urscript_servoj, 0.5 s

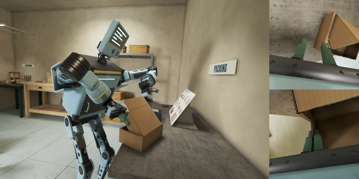R joints 131 23 -134 135 -164 92 134, 489 -128 126, 90 -1 -44, 3 100 2, 2. L joints 139 50 -124 133 60 -50 104, 461 161 130, 45 -27 -85, 9 -94 34, 38. Torso joints 412. Base. Camera 903 -655 391, -58 80 -12, 81 59 5
servoj([2.2824, 0.3946, -2.3322, 2.3607, -2.8591, 1.6129, 2.3342]) # right
rq_move(250) # right
servoj([2.4281, 0.8703, -2.1642, 2.3230, 1.0505, -0.8805, 1.8159]) # left
rq_move(166) # left
set_torso([0.412])
set_base([0.000, 0.000, 0.0000])

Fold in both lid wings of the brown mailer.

servoj([2.2842, 0.3993, -2.3306, 2.3619, -2.8543, 1.6032, 2.3337]) # right
rq_move(255) # right
servoj([2.0160, 1.1217, -1.6839, 2.0559, 2.0200, -0.7308, 1.1019]) # left
